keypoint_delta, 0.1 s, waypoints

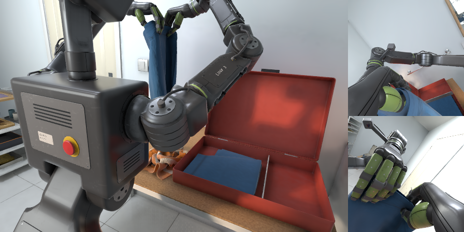R -26 -44 898, -38 91 17, -74 -41 54, 0, tips 17 46 121, 22 62 126, 4 58 125, -12 54 122, -28 56 109. L -70 -48 802, 45 87 -21, -83 50 24, 0, tips 14 -47 121, 21 -59 126, 4 -57 125, -13 -52 122, -27 -54 109. Base. Camera 501, 1 33 95, 100 -4 0

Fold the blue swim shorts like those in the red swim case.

R498499501501501500501501500t501518491i498482493m501494497r500500500l500500500 L498500501500499499500499499t504480490i499518493m501508497r500500500l499500500 B478444468
